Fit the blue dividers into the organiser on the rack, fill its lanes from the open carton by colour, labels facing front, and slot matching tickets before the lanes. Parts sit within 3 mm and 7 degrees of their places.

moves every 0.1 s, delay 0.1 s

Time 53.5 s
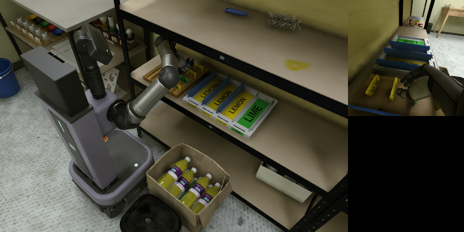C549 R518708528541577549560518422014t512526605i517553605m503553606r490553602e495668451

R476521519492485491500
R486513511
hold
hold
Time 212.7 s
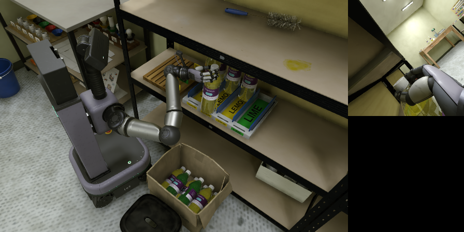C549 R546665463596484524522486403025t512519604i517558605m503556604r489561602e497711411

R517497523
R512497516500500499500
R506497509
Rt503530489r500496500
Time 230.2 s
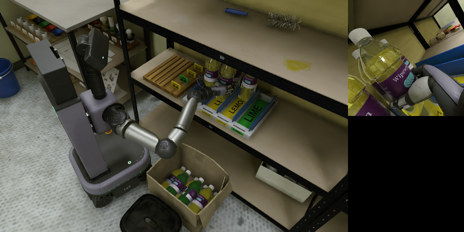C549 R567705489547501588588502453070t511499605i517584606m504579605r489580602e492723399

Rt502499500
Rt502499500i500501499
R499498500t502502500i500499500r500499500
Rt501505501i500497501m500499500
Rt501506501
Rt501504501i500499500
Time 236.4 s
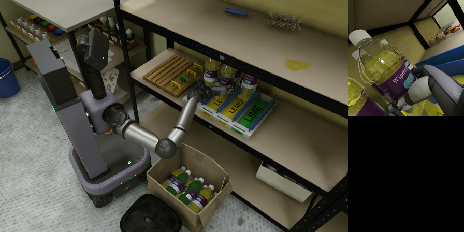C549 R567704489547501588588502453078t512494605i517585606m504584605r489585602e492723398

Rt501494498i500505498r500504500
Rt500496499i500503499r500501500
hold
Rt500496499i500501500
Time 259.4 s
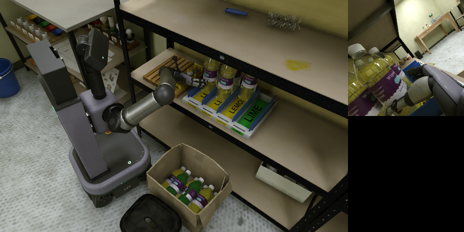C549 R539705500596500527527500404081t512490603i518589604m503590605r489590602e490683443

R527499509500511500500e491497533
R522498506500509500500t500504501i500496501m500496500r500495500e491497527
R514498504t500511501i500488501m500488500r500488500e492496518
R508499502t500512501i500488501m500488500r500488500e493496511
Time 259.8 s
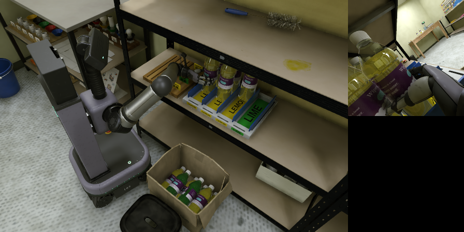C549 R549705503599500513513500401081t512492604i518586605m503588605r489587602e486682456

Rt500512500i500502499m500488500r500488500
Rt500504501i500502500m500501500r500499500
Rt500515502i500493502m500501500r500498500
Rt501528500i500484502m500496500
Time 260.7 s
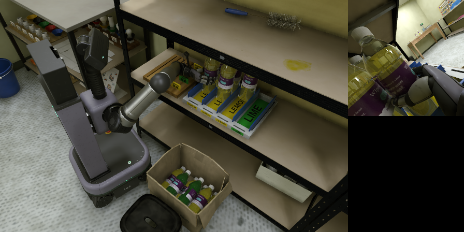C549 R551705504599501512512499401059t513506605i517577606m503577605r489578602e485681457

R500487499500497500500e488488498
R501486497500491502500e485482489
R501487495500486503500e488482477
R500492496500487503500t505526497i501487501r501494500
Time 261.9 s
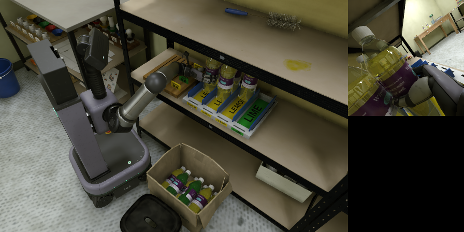C549 R552702503596504526526500404057t511506605i517576606m503576605r489578602e481675450

hold
Rt506527497
hold
hold
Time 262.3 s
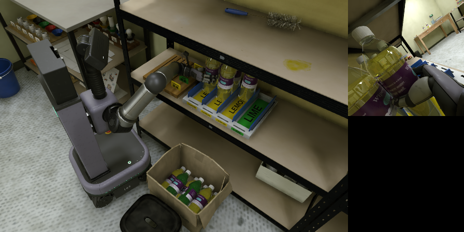C549 R551702503596504526526500404058t511506605i517576606m503576605r489578602e480675450

R499500501
R499504502501499500500
R499506502
R499507502t504520498i500490500m500495500r501495500
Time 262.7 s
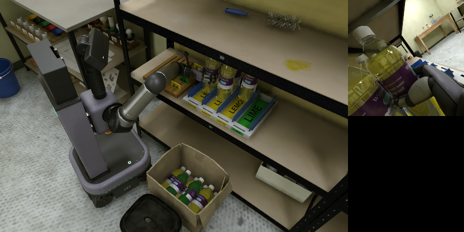C549 R551703503596504527527500404058t512506605i517576606m503576605r489577602e481675451

Rt501507500i500497500m500498500r500498500
Rt500499500i500501500m500501500r500501500
R498498500t500498500i500502501m500502500r500502500
Rt501498501i500503501m500504500r500504500
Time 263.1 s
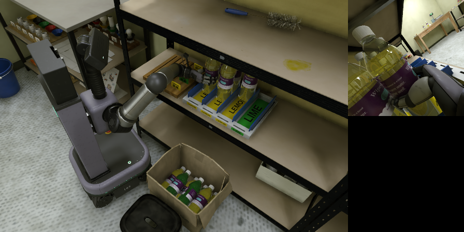C549 R551704503596504527527501404061t511504605i516577606m503577605r488578602e481676451

Rt501498501i500503500m500504500r500504500
Rt502492499i501506498m500508500r500507500
Rt503491499i502506498m501506500r501506500
Rt504492498i502508497
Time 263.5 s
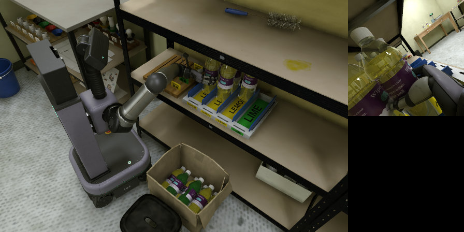C549 R551704503596504527527501404075t511496605i516584606m503584605r488585602e481676451

Rt502496499i502508497
Rt500501500i501506498m500501500
Ri500502499
Ri500499500
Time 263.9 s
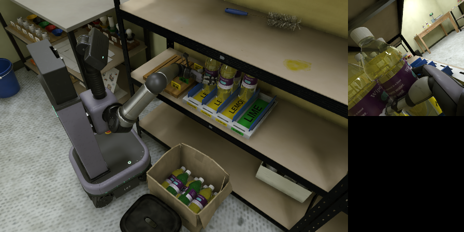C549 R551704503596504527527501404081t513491604i518590604m503586605r489587602e481676451

R500500500i499496501
hold
Ri500499501
R500500501
hold
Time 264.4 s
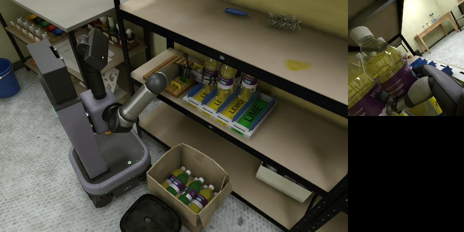C549 R551704503596504527527501404081t513492604i518587605m503587605r489587602e481676451

hold
R499499500
Rt500497499i500502499m500503500r500503500
R498499500
R498499501
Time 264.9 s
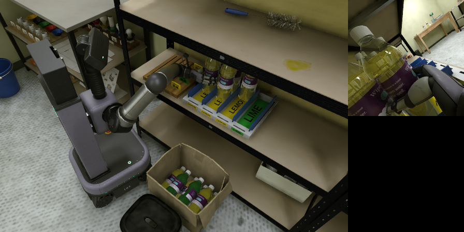C549 R551705503596504527527501404081t513491603i518587605m503588605r489589602e481676451

Rt500499500
R496499500
R492499498
R484497494
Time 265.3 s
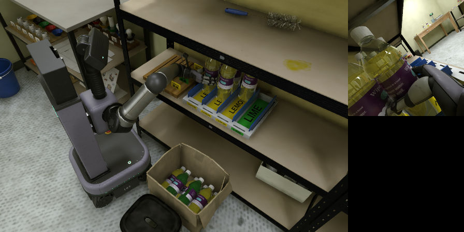C549 R550705503596504527527501404081t512489603i518589604m503589605r489590602e481676451

R473495489500499500500
R469494485500495499500
R473494482500488498500
R482496483500482498500
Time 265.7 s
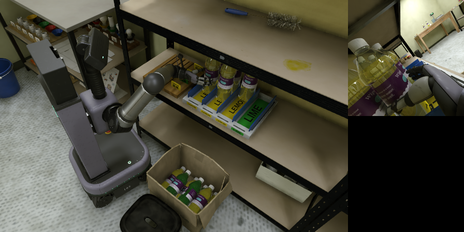C549 R542703499595503532532500405081t512489603i518589604m503589605r489590602e478672444

R490498485501478497500
R494499488501478498500
R496499491501481498500e500508456
R497499494500486499500e502510466
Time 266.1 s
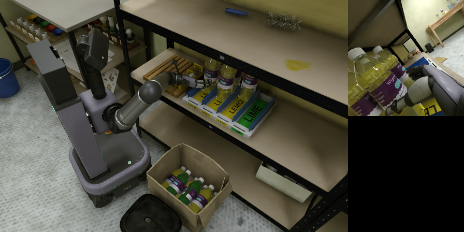C549 R539703496586501551551500414081t512489603i518589604m503589605r489590602e477672432

R498499498500492499500
hold
hold
hold
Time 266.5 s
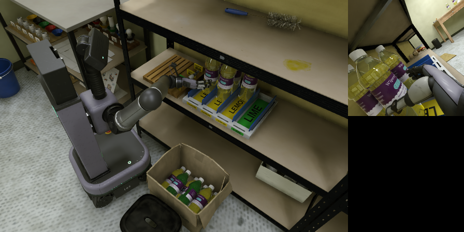C549 R539702495581500559559500419081t512489603i518589604m503589605r489590602e477674424

hold
Re507507495
Re519520489
Re529532484
Re533540483
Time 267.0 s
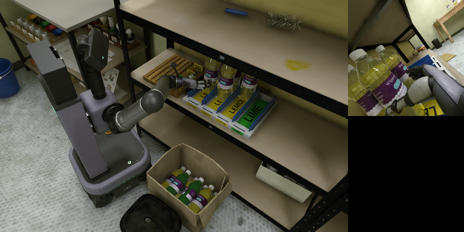C549 R539703495581500559559500419081t512489603i518589604m503589605r489590602e482679421

Re532543485
Re529544488
Re525543490
Re522541493
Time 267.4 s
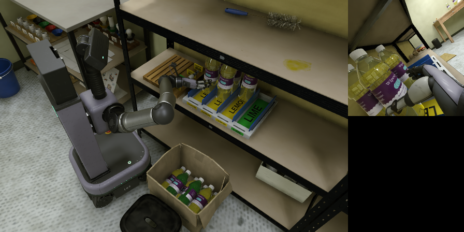C549 R539703495581500559559500419081t512489603i518589604m503589605r489590602e489689418

Re519539495
Re517538498
Re515537499
Re513535501
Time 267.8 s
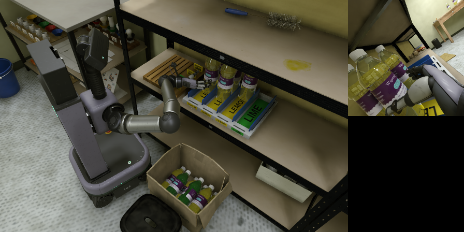C549 R539703495581500559559500419081t512489603i518589604m503589605r489590602e497705416

hold
hold
hold
hold
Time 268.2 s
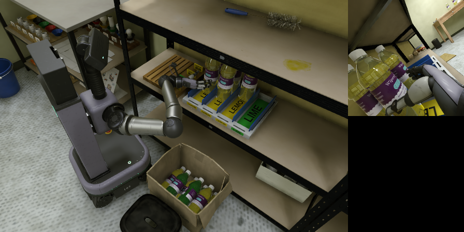C549 R539703495581500559559500419081t512489603i518589604m503589605r489590602e499710417

hold
R499499490500497502500
R500499478500493505500
R500498460499488509500
R500498448499484512500
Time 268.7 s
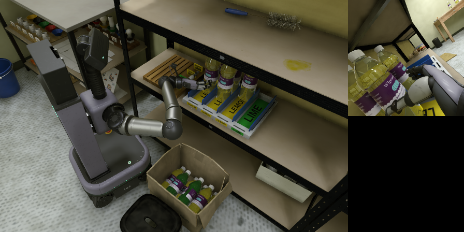C549 R539703491579502562562502421081t512489603i518589604m503589605r489590602e496713408

R498502440498482515500
R496508438497482516500
R493517440495482517500
R492526442493484517500
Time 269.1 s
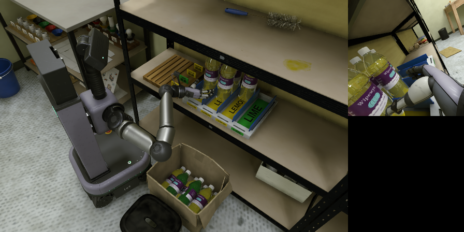C549 R539704475566514574573510432081t512489603i518589604m503590605r489590602e484722390

R491534445491485517500
R491540448489487517500e448535475
R490546452487488518500
R489550455486488518500
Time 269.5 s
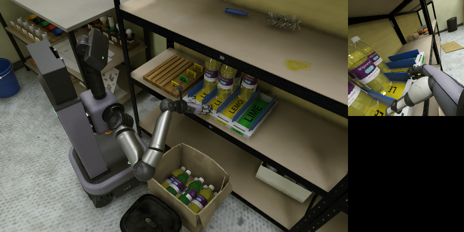C549 R535716455547535581581520445081t512489603i518589604m503590605r489590602e463738376

R488552457485489518500
R487552458484489518500
R486552459484490518500
R486552460484491518500
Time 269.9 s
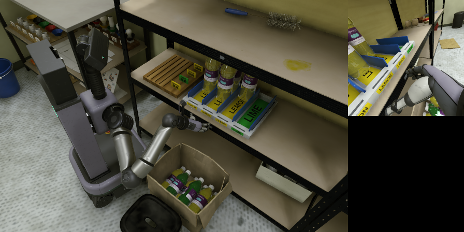C549 R531731443530553580582527451081t512489603i518589604m503590605r489590602e454743374

R485552461484492518500
R484552462483492518500
R483551464483492518500
R483550465483493519500
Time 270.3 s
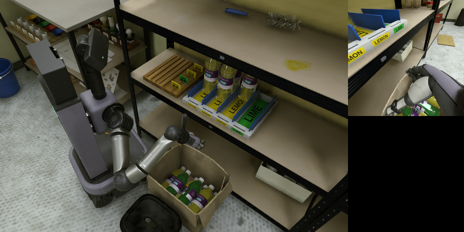C549 R525751428508572569580536453081t512489603i518589604m503590605r489590602e444745373

R482549466483494519500
R482548467483494518500
R481548468483494518500
R481547469483494518500
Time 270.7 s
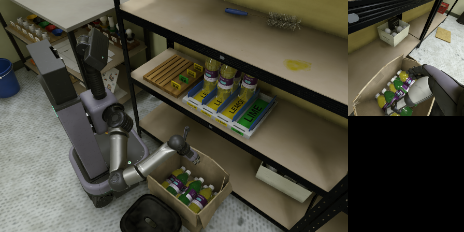C549 R519767417488583555576544451081t512489603i518589604m503590605r489590602e440742372

R484541473485495516500
R487533478488496512500
R492520486493498507500
R496510493496499504500
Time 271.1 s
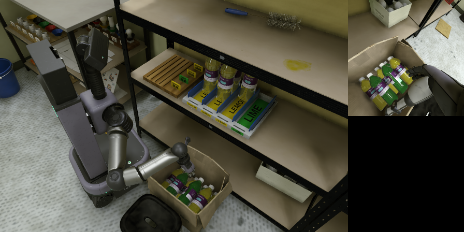C549 R513780408471587540571548448081t512489603i518589604m503590605r489590602e440740371

hold
hold
hold
hold
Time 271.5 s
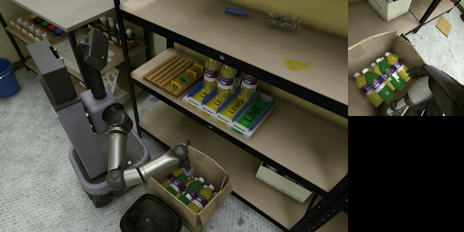C549 R513782406468587538570549448081t512489603i518589604m503590605r489590602e440739371

hold
hold
R501499501
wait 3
R501509506501500498500t500504501i500493501m500496500r500496500
R502521511502500495500t500512501i500484501m500488500r500488500
R503538519503501492500t500513501m500488500
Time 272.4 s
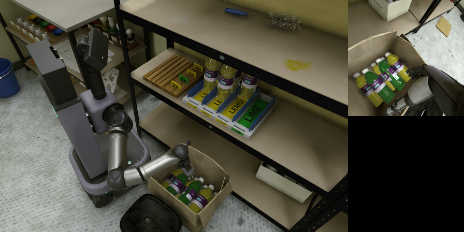C549 R513782407469587539570548448081t513490603i518587604m503589605r489589602e441739371

R505550524504501489500t500512500i500494500m500488500r500489500
R505558528505501488500t500504500i500497500m500495500r500496500
R505561530505501487500t500501500m500499500r500495500
R505562531505501486500t500508500i500494500m500498500
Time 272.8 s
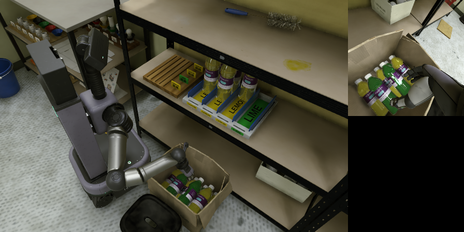C549 R515799414479588543575542449058t513504604i518574605m503575605r489576602e440743372

R505563532505501486500t500502500i500499500
R505563532505501487500t500507500i500497500m500497500e514523507
R506563531505501487500t500498500i500502500m500499500e515532512
R506561532503501488500i500502500e513541517
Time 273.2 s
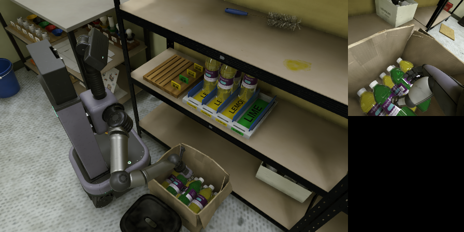C549 R517820425493588548580534450050t513509605i518570605m503573605r489573602e444749374

R507559533501501490500e510549523
R508557535498501493500e511555530
R510553537495502496500e511556535
R510544534493502498500
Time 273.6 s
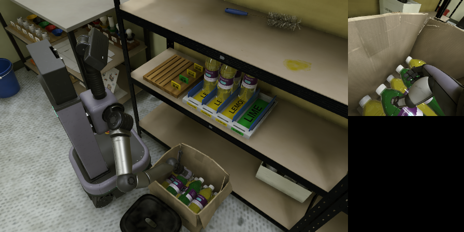C549 R520839435503587549582525449054t512506605i518572605m503573605r489573602e448766382

R508533529493501499500e515534530
R505520519
R503510510497500500500
R501503503
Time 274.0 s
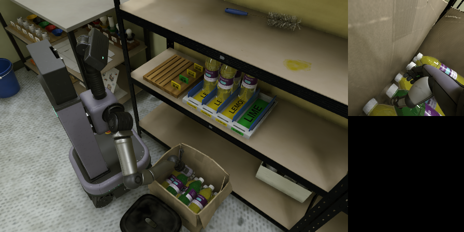C549 R523849443505590543582521447054t513506605i518572605m503573605r489573602e451774389

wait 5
R500499499
hold
hold
hold
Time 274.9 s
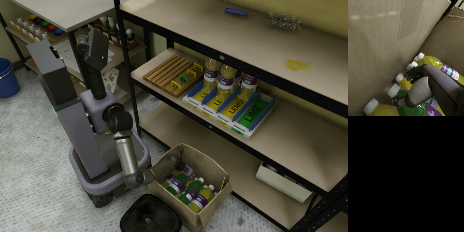C549 R523850443505591542582521446054t513506605i518572605m503573605r489573602e451774390

hold
Re510492496
Re519484493
Re527478492
Re529476493
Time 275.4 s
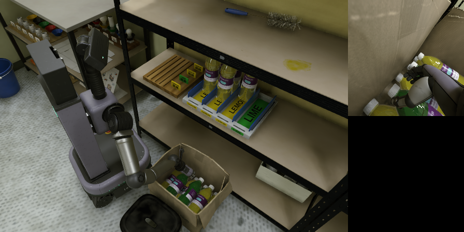C549 R523850443505591542582521446054t513506605i518572605m503573605r489573602e454772389

Re526478495
hold
hold
hold
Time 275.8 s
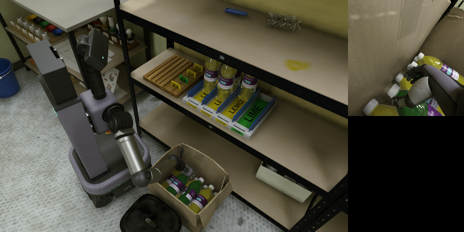C549 R523850443505591542582521446054t513506605i518572605m503573605r489573602e462765387

hold
hold
R499510502501499502500
R498519503502498503500
R497525503
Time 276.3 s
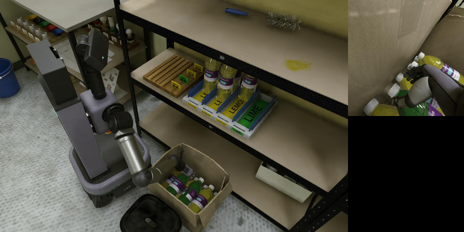C549 R523852443503590543582522447054t513506605i518572605m503573605r489573602e462766388

R497524504501499502500
R497521503
R497519503
R498513502
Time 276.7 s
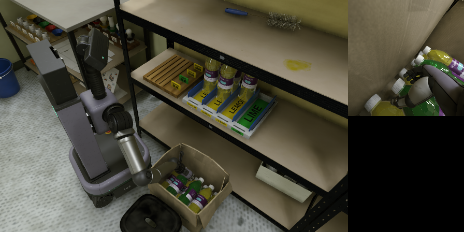C549 R522860444501590544582524448054t513506605i518572605m503573605r489573602e461771391

hold
hold
Rt500504500i500495500m500496500r500496500
Rt500512500i500488500m500488500r500488500
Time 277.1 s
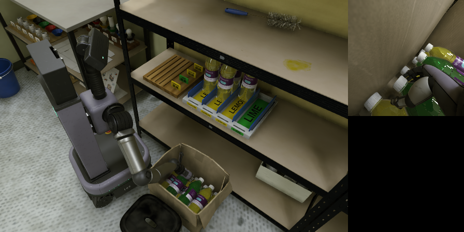C549 R522861445501590544582524448053t513507605i518572605m503572605r489573602e461773392

Ri500488500m500488500
Rt500511500i500488500m500488500r500488500
Rt500510500i500495500m500495500r500495500
Rt500502500i500501500m500495500r500500499
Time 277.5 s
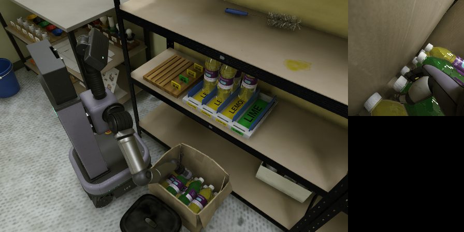C549 R522861445501590544582524448029t512518605i518560606m503558605r489562603e461773392

Ri500498500m500499500r500497499
Rt501512497i499490498m500497499
Rt502523493i499484496m500494498
Rt503531488i499481494m500492497r500494499
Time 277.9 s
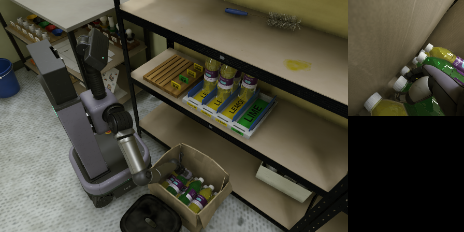C549 R522862445501590544582524448026t512519605i517559606m503557605r489563603e461773392

Rt503529489
Rt503530488i500480493m500491497
R500497500501500500500i500479493
R503488500503501498500
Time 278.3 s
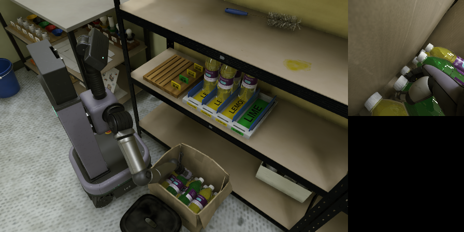C549 R522862445501590544582524448024t513520604i518559605m503556605r489562603e461773392

R506478500506502495500r501494498
R508469499508503492500
R509464497510504490500
R510460494512505489500
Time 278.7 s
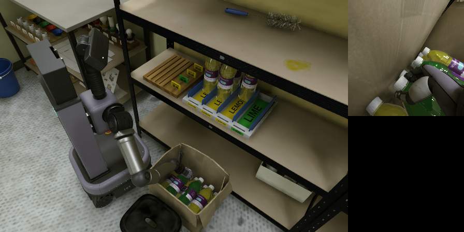C549 R523855445506587549582523448024t512520604i518559605m503555605r490562602e460770390

R510455491514506487500e479484481
R509452490514507485500e471488482
R508449491513507484500e463494485
R506445495510507481500
